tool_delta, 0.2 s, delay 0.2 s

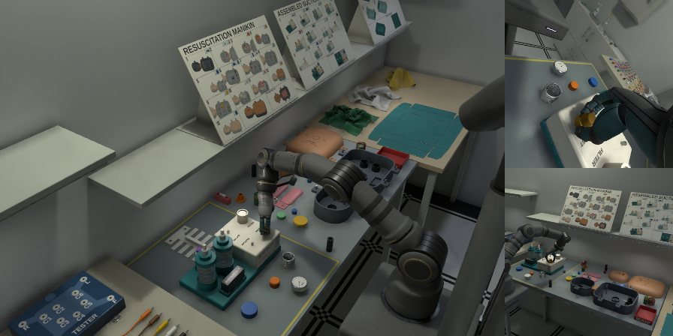R 40 919 1058, 0 100 0, -23 1 -97, 20, tips 13 22 104, 20 54 105, 6 55 105. Base. Camera 1018, 0 55 84, 100 0 0

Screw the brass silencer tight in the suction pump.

R500500499500500607485t501514496i498490497m499492498
